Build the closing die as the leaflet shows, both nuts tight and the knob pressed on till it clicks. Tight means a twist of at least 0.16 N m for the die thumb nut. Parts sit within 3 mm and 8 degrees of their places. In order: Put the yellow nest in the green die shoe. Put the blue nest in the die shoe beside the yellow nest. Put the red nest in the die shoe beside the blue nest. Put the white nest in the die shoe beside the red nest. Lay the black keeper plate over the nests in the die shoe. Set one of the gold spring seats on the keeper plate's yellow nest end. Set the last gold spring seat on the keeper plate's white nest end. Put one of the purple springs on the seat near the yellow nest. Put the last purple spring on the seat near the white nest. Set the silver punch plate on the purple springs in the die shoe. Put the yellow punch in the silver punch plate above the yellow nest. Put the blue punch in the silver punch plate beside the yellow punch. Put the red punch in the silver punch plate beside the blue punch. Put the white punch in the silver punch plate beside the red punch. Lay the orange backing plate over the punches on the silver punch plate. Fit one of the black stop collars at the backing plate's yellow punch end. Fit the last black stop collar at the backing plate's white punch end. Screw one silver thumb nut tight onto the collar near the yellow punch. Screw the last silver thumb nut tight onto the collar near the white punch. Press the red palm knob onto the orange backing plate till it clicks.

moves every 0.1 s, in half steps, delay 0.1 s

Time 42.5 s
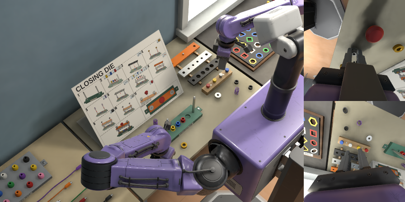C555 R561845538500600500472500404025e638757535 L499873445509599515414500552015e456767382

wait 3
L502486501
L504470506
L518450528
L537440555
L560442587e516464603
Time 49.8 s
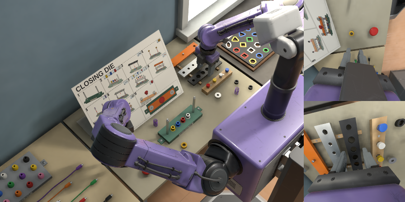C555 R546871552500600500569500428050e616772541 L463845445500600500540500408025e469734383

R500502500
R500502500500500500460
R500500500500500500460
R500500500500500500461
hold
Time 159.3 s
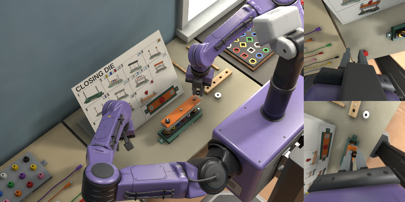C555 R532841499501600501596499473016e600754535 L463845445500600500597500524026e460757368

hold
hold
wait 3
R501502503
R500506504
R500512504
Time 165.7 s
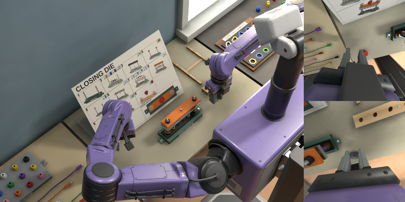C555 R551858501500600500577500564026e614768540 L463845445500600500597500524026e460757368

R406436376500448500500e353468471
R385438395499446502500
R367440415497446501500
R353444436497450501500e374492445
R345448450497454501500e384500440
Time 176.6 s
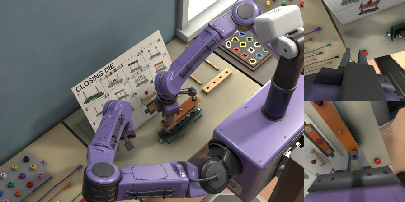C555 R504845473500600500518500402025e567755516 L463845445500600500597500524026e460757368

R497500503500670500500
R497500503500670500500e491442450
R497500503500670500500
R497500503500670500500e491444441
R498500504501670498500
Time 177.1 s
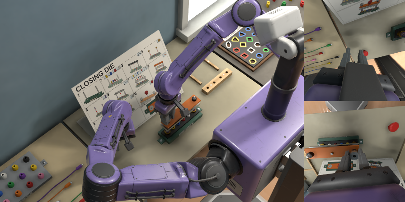C555 R504845473500600499421500438025e565743506 L463845445500600500597500524026e460757368

R498500504501670498500e490450432
R498500504503668499500
R498500504503668499500e490456423
R498500504503662499500
R500500504503622499500
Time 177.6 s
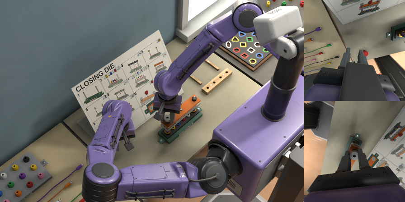C555 R504845473500600499408500540025e563735493 L463845445500600500597500524026e460757368

hold
hold
R500500504500512500500
hold
hold
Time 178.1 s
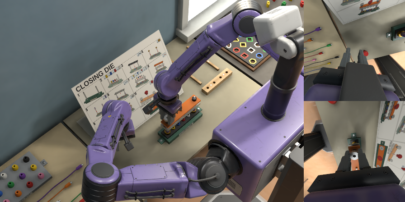C555 R504845473500600500426500567025e563733489 L463845445500600500597500524026e460757368

R500500504500500500511
hold
R499500502500500500500
hold
R501498498500492500500
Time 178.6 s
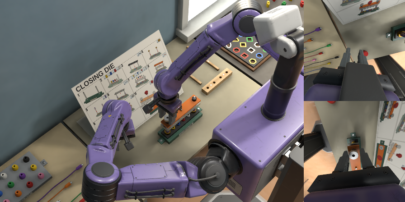C555 R504845474500600500426500567036e563733489 L463845445500600500597500524026e460757368

R501498498500452500500e504510526
R501500498500404500500
R502500501500366500500e508532567
R501500503500346500500
R499500502500338500500e510546577
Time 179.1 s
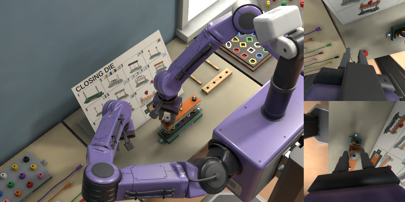C555 R504845474500600500401500517036e564736497 L463845445500600500597500524026e460757368

R499500502500334500500
R500500500499334502500e511556570
R499500502499334502500
R500500500499334502500e511560559
R499500502500334500500
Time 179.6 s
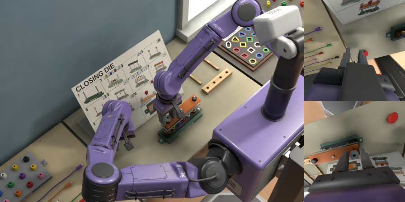C555 R504845474500600500439500421036e566746509 L463845445500600500597500524026e460757368

R500500500500334500500e510562548
R499500502500334500500
R500500500500334500500e512564542
R499500502499334502500
R502500501499334502500e510564533
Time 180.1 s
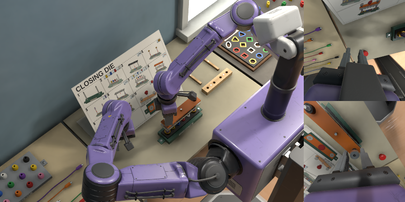C555 R504845474501600500541499409036e567758517 L463845445500600500597500524026e460757368

R502500501499334502500
R502500501502334501500e509562524
R500500500502332501500
R500502500502332501500
R500500500500332500500e509556515
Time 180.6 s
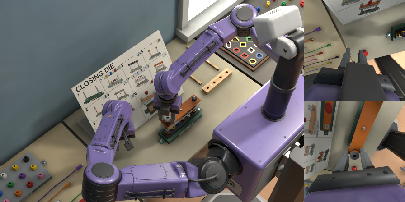C555 R504845474500600500600500494036e569768522 L463845445500600500597500524026e460757368

R500500500500334500500
R499500502500334500500e509556510
R499502502500334500500
R500502500500342500500e508552506
R500500500500382500500
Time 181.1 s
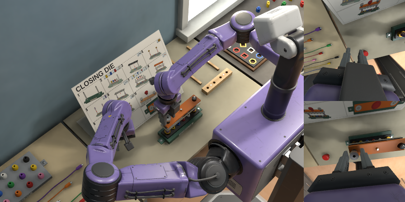C555 R504845474500600500553500585036e570778523 L463845445500600500597500524026e460757368

R500500500500428500500
hold
hold
hold
hold
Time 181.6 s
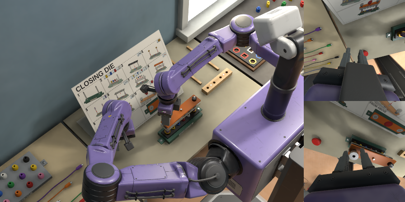C555 R504845474500600500524500597036e570781523 L463845445500600500597500524026e460757368

R503500499500500500464
hold
R501500503
hold
R501500503500508500500
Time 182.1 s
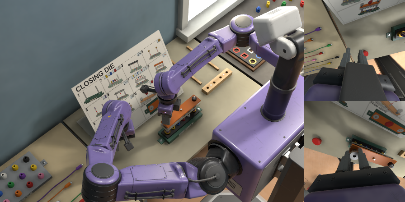C555 R504845473500600500523500597025e570781523 L463845445500600500597500524026e460757368

R501500503500548500500e498490499
R501500503500596500500
R501500503500636500500e498460499
R502500501500656500500
R502500501500666500500e492450492
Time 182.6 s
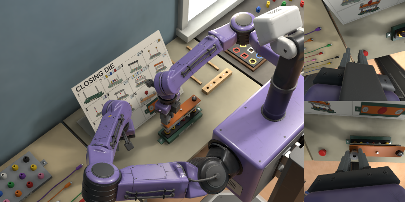C555 R504845474500600500571500570025e570776523 L463845445500600500597500524026e460757368

R502500501500668500500
R500500500500668500500e492448488
R500500500500666500500
R500500500500668500500e492448483
R498500499500668500500
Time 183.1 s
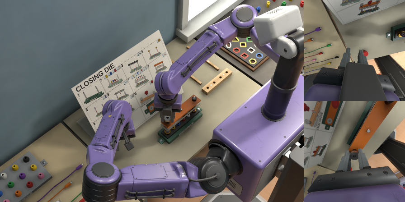C555 R504845474500600500595500469025e569766521 L463845445500600500597500524026e460757368

R498500499501668498500e491444476
R497500501500668500500
R497500501500666500500e491444470
R497500501500666500500
R497500501500666500500e491442461
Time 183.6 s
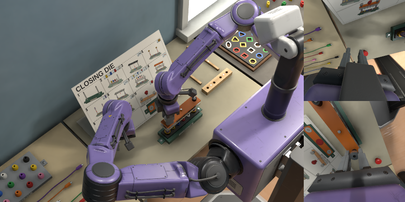C555 R504846473500600500517500402025e567755516 L463845445500600500597500524026e460757368

R497500503500668500500
R497500503500668500500e490442452
R497500503500668500500
R497500503500668500500e490446443
R497500503500668500500
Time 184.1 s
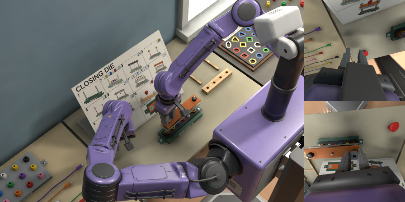C555 R504846473500600499421500439025e565744507 L463845444500600500597500524026e460757368

R498500505501668498500e490450434
R498500505503668499500
R498500505503666499500e491458426
R499500506503658499500
R500500504503618499500
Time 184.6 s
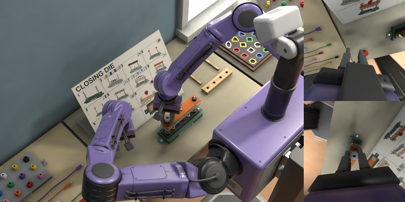C555 R504846473500600499409500541025e563735494 L463845444500600500597500524026e460757368

R500500504503572499500
hold
hold
hold
R500500504500500500500
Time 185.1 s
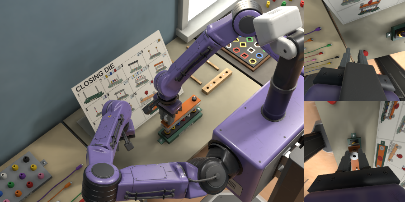C555 R504846473500600500426500568025e563733489 L463845445500600500597500524026e460757368

hold
hold
R500500504500498500511
hold
hold
hold
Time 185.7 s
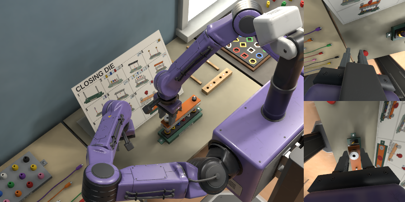C555 R504846474500600500426500567036e563733489 L463845445500600500597500524026e460757368

R501500498500492500500
R501500498500452500500e502510525
R501500498500404500500
R502500501500364500500e508532567
R502500501500344500500
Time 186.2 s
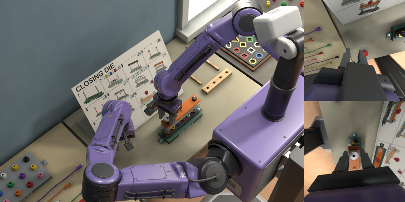C555 R504846474500600500411500546036e563735494 L463845445500600500597500524026e460757368

R501500503500338500500e510548577
R500500500500336500500
R499500502499334502500e511556570
R499500502499334502500
R499500502499334502500e511560559
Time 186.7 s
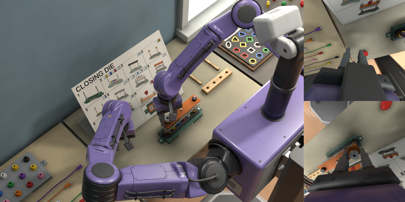C555 R504846474501600500417500445036e565745508 L463845445500600500597500524026e460757368

R500500500500334500500
R500500500500334500500e510564548
R500500500500334500500
R499500502499334502500e511564540
R499500502499334502500e511562535
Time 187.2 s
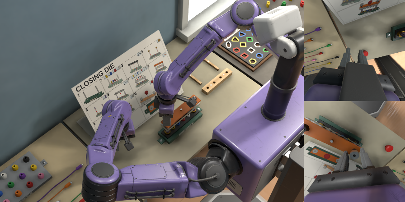C555 R504846474501600500510500400036e567756516 L463845445500600500597500524026e460757368

R501500503499334502500
R500500500502334501500e508562526
R500500500502334501500
R500500500502332501500e507562518
R500500500500332500500
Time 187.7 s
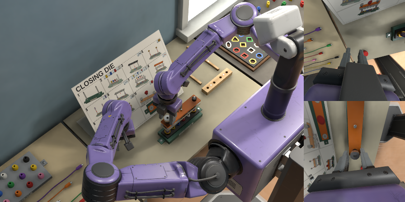C555 R504846474500600500592500462036e569767521 L463845445500600500597500524026e460757368

R500500500500332500500e511558516
R500500500500334500500
R500500500500334500500e508552508
R500500500500334500500
R500500500500342500500e510552507
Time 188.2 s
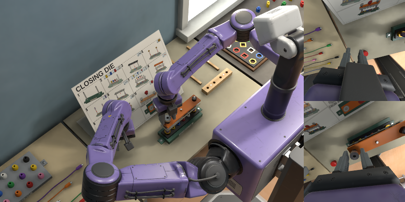C555 R504846474500600500577499564036e570777523 L463845445500600500597500524026e460757368

R500500500499382502500
R502500501499428502500
hold
hold
R500500500
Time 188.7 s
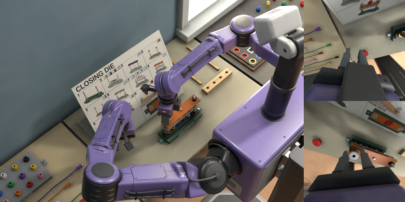C555 R504846474500600500524500597036e571782524 L463845445500600500597500524026e460757368

hold
hold
R500500500501500498464
hold
hold
hold
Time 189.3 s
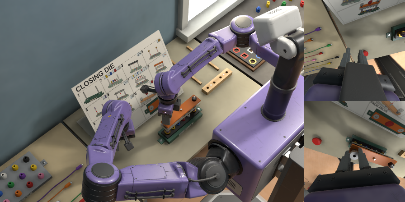C555 R504846473500600500523500597025e571782524 L463845445500600500597500524026e460757368

R501500503500508500500
R501500503500548500500
R501500503500596500500e495470498
R501500503501636498500
R501500503501656498500e493454495
R501500503501664498500
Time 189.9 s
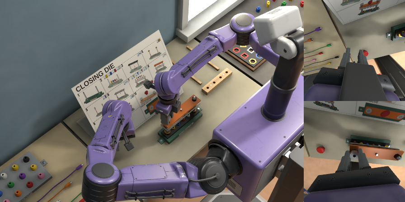C555 R504846473500600500564500577025e570777523 L463845445500600500597500524026e460757368

R499500502501668498500e491450490
R499500502501668498500
R499500502501668498500e491446485
R499500502501668498500
R499500502501670498500e491446481
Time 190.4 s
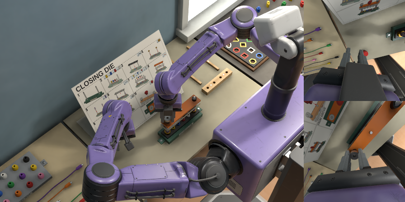C555 R504846474500600500598500480025e569767521 L463845445500600500597500524026e460757368

R499500502501670498500
R497500501501670498500e492444474
R497500501501668498500
R497500501500668500500e491442466
R497500501500668500500
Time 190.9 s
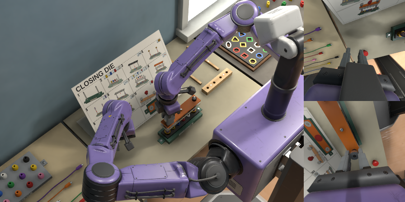C555 R504846473500600500528500404025e567756516 L463845445500600500597500524026e460757368

R497500503500668500500e492442459
R497500503500668500500
R497500503500668500500e489444449
R497500503502670501500
R498500504503670499500e490446439
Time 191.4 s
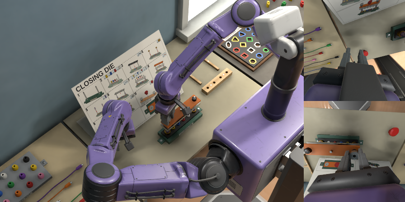C555 R504846473500600499429500430025e565745508 L463845445500600500597500524026e460757368

R498500504503670499500
R498500504501668498500
R498500504501668498500e489456425
R498500504503660499500
R498500504503620499500
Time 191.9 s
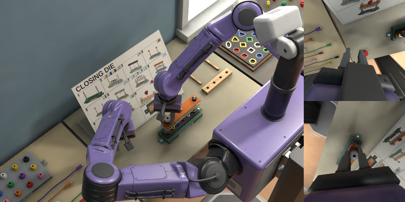C555 R504846473500600499405500531025e563736495 L463845445500600500597500524026e460757368

R500500504503574499500
hold
hold
hold
hold
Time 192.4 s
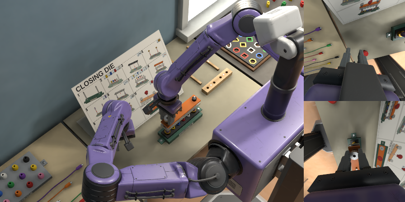C555 R504846473500600500426500567025e563733490 L463845445500600500597500524026e460757368

R500500504500500500511
hold
hold
hold
R501500498500492500500
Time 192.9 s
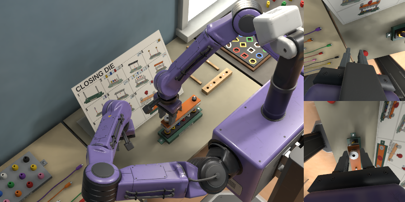C555 R504846474500600500426500567036e563733490 L463845445500600500597500524026e460757368

R501500498500450500500e501512527
R501500498500402500500
R500500500500362500500e507536569
R500500500499342502500
R499500502499336502500e510550577
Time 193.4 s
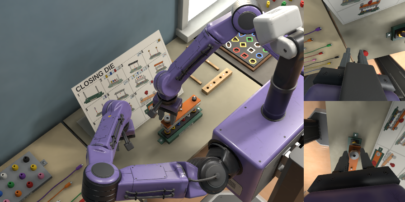C555 R504846474501600500403501526036e564737498 L463845445500600500597500524026e460757368

R499500502499334502500
R499500502500332500500e510558568
R499500502500332500500
R500500500500330500500e510564557
R500500500499332502500
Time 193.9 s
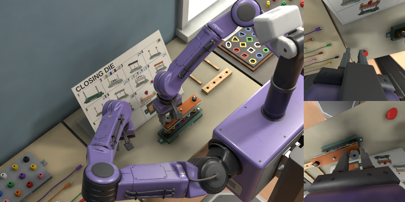C555 R504846474501600500432500426036e566748510 L463845445500600500597500524026e460757368

R500500500499330502500e510564546
R499500502499332502500e512562542
R500500500500330500500
R499500502502332501500e510564533
R500500500502330501500
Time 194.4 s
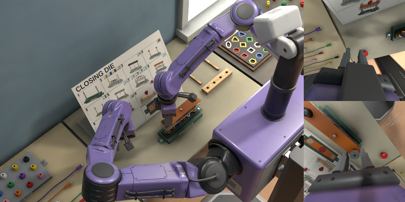C555 R504846474500600500535499406036e567759518 L463845445500600500597500524026e460757368

R500500500499332502500e510562526
R502500501500330500500
R502500501500332500500e508556517
R500500500500330500500
R500500500500330500500e506562511
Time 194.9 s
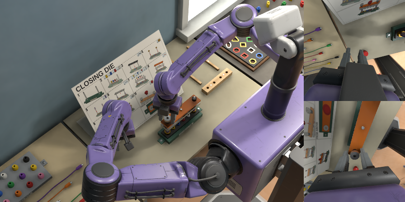C555 R504846474500600500599500489036e569770522 L463845445500600500597500524026e460757368

R500500500499330502500
R499500502499330502500e508560508
R500502500499332502500
R500502500500332500500e507552503
R500500500500332500500
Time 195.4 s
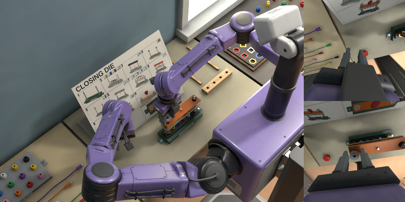C555 R504846474500600500555500584036e570780524 L463845445500600500597500524026e460756368

R500500500500338500500e505552498
R500500500500378500500
hold
hold
hold
